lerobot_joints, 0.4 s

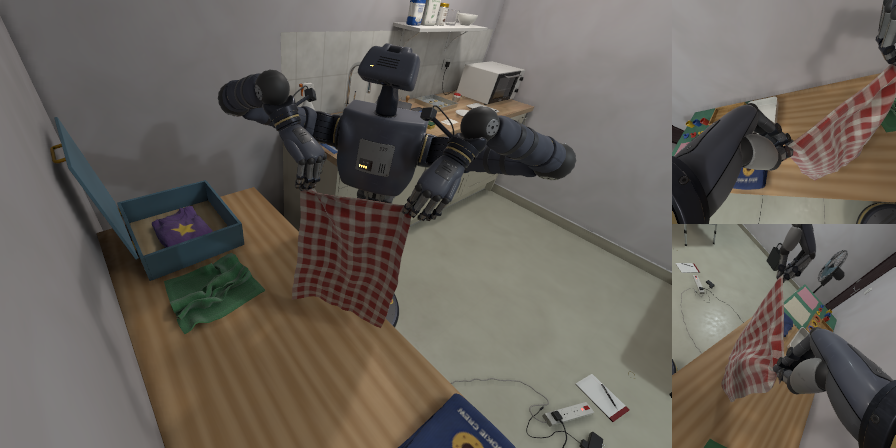R joints 118 38 -87 87 122 -74 -14, 518 -83 1288, 0 0 -100, 36 93 0, 0, tips 14 46 123, 22 51 126, 3 49 127, -12 47 122, -28 49 109. L joints 124 53 -92 103 102 -72 47, 519 164 1286, -6 -26 -96, -98 21 0, 0, tips 15 -43 124, 22 -51 126, 5 -46 125, -13 -46 122, -28 -49 109. Torso joints 740. Base. Camera 1136 158 1690, -76 -20 -62, -32 94 9
{"right_j1.pos": 118.1, "right_j2.pos": 37.6, "right_j3.pos": -87.5, "right_j4.pos": 87.5, "right_j5.pos": 121.7, "right_j6.pos": -73.9, "right_j7.pos": -14.2, "right_grip.pos": 0, "right_thumb_x.pos": 13.7, "right_thumb_y.pos": 45.6, "right_thumb_z.pos": 122.8, "right_index_x.pos": 21.8, "right_index_y.pos": 51.1, "right_index_z.pos": 125.9, "right_middle_x.pos": 2.9, "right_middle_y.pos": 48.7, "right_middle_z.pos": 126.6, "right_ring_x.pos": -12.4, "right_ring_y.pos": 47.1, "right_ring_z.pos": 121.7, "right_little_x.pos": -28.0, "right_little_y.pos": 48.5, "right_little_z.pos": 109.3, "left_j1.pos": 124.1, "left_j2.pos": 53.0, "left_j3.pos": -92.0, "left_j4.pos": 103.3, "left_j5.pos": 101.7, "left_j6.pos": -72.5, "left_j7.pos": 47.4, "left_grip.pos": 0, "left_thumb_x.pos": 14.7, "left_thumb_y.pos": -42.7, "left_thumb_z.pos": 123.9, "left_index_x.pos": 22.4, "left_index_y.pos": -51.5, "left_index_z.pos": 126.1, "left_middle_x.pos": 5.0, "left_middle_y.pos": -46.3, "left_middle_z.pos": 124.8, "left_ring_x.pos": -12.7, "left_ring_y.pos": -46.5, "left_ring_z.pos": 121.8, "left_little_x.pos": -27.8, "left_little_y.pos": -49.3, "left_little_z.pos": 109.3, "t1.pos": 740.0, "forward.pos": 0.0, "left.pos": 0.0, "turn_left.pos": 0.0}

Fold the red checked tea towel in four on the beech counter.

{"right_j1.pos": 118.2, "right_j2.pos": 37.6, "right_j3.pos": -87.7, "right_j4.pos": 87.4, "right_j5.pos": 121.2, "right_j6.pos": -73.8, "right_j7.pos": -13.6, "right_grip.pos": 0, "right_thumb_x.pos": 21.4, "right_thumb_y.pos": 82.7, "right_thumb_z.pos": 98.4, "right_index_x.pos": 18.1, "right_index_y.pos": 24.4, "right_index_z.pos": 111.6, "right_middle_x.pos": 5.4, "right_middle_y.pos": 33.9, "right_middle_z.pos": 117.3, "right_ring_x.pos": -12.4, "right_ring_y.pos": 47.3, "right_ring_z.pos": 121.7, "right_little_x.pos": -27.7, "right_little_y.pos": 49.2, "right_little_z.pos": 109.3, "left_j1.pos": 124.2, "left_j2.pos": 52.8, "left_j3.pos": -92.0, "left_j4.pos": 102.7, "left_j5.pos": 101.6, "left_j6.pos": -72.9, "left_j7.pos": 46.8, "left_grip.pos": 1, "left_thumb_x.pos": 21.4, "left_thumb_y.pos": -83.8, "left_thumb_z.pos": 97.8, "left_index_x.pos": 18.1, "left_index_y.pos": -24.1, "left_index_z.pos": 111.2, "left_middle_x.pos": 5.0, "left_middle_y.pos": -35.1, "left_middle_z.pos": 118.2, "left_ring_x.pos": -12.7, "left_ring_y.pos": -47.2, "left_ring_z.pos": 121.8, "left_little_x.pos": -27.7, "left_little_y.pos": -49.6, "left_little_z.pos": 109.3, "t1.pos": 739.9, "forward.pos": 0.0, "left.pos": 0.0, "turn_left.pos": 0.0}
